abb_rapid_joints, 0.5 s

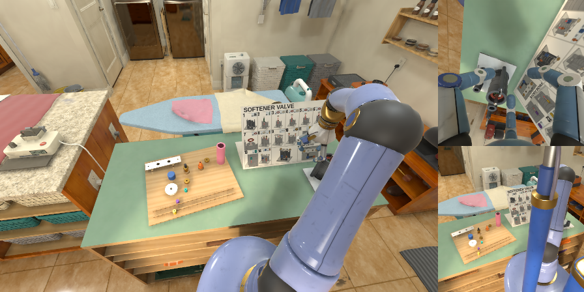R joints 46 33 15 86 -10 61 -21, 479 -301 178, 1 -1 -100, 99 -13 2, 61, tips 0 -38 140, 34 20 140, -33 19 140. Torso joints 573. Base. Camera 20 140 749, 69 -9 -72, -13 -99 0
MoveAbsJ [46.2,32.7,15.2,86.4,-9.5,61.2,-21.4], vmax, fine, tool0;
g_MoveTo 60.6;
Set_thumb [0.0,-38.0,140.1];
Set_index [33.5,19.6,140.2];
Set_middle [-33.1,19.0,140.0];
Set_torso [573.4];
Set_base [0.0,0.0,0.0];

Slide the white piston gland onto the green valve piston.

MoveAbsJ [33.4,24.9,16.9,104.8,-9.1,51.2,-5.5], vmax, fine, tool0;
g_MoveTo 60.8;
Set_thumb [0.0,-38.2,139.4];
Set_index [34.0,19.6,140.4];
Set_middle [-32.9,19.0,140.1];
